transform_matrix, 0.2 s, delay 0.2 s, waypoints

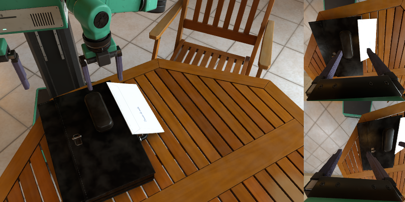R 463 -2 980, 0 0 -100, 0 100 0, 80. L 420 240 913, 0 0 -100, -26 97 0, 80. Camera 1025 280 1556, -62 10 -78, 16 99 0
right matrix: -1.000 -0.001 -0.002 0.463 -0.001 1.000 -0.002 -0.002 0.002 -0.002 -1.000 0.980; gripper: 0.080
left matrix: -0.967 -0.256 -0.002 0.420 -0.256 0.967 -0.001 0.240 0.002 0.000 -1.000 0.913; gripper: 0.080

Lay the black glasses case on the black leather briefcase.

done
